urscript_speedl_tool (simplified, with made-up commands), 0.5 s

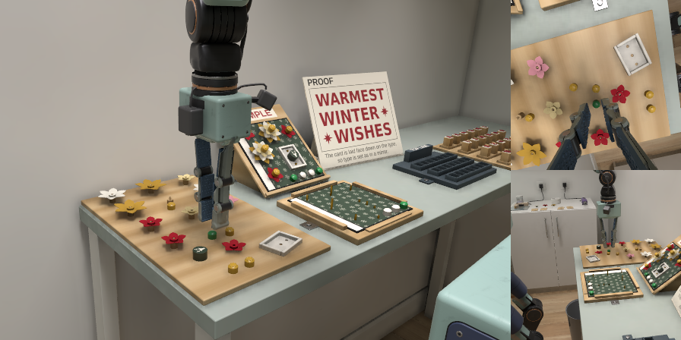R -51 309 676, 0 100 0, 66 0 -76, 23. Base. Camera 363, 1 34 94, 100 -4 0

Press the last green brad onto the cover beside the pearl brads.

speedl(in_tool([-0.001, 0.002, 0.039, 0.00, 0.00, 0.00]), a=5)
rq_move(213)
set_base([0.000, 0.000, 0.000])
